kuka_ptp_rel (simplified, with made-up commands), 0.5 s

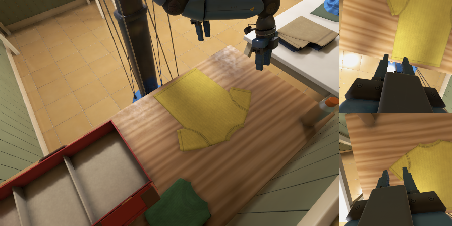R joints -46 43 49 -17 -77 50, 575 206 1033, 38 -2 -93, -3 -100 1, 36. L joints -26 -37 143 -9 -87 25, 274 162 1039, 36 0 -93, 0 -100 0, 36. Torso joints 845. Base. Camera 755 -438 1574, -42 30 -86, 65 76 -5

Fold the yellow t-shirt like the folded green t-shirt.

R: PTP_REL {A1 -1.65, A2 2.93, A3 -5.02, A4 0.14, A5 2.06, A6 0.68}
L: PTP_REL {A1 -5.77, A2 -2.50, A3 0.48, A4 -2.12, A5 1.99, A6 5.96}
